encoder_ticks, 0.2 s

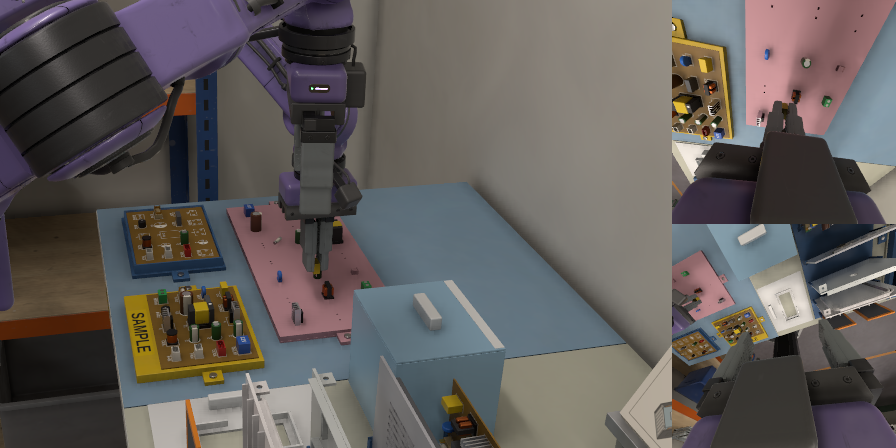R joints 154 54 49 114 90 112 -153, 413 -241 1115, 0 0 -100, -28 -96 0, 94. L joints 123 -3 35 83 -21 -59 148, 524 25 873, 1 0 -100, 99 -10 1, 8. Torso joints 722. Base. Camera 106 -1045 1484, 35 83 -44, 93 -36 4
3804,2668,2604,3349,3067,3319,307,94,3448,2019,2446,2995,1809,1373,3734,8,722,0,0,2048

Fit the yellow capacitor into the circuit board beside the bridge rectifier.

3804,2668,2604,3349,3067,3319,308,94,3530,2147,2385,3174,1739,1449,3687,5,723,0,0,2048
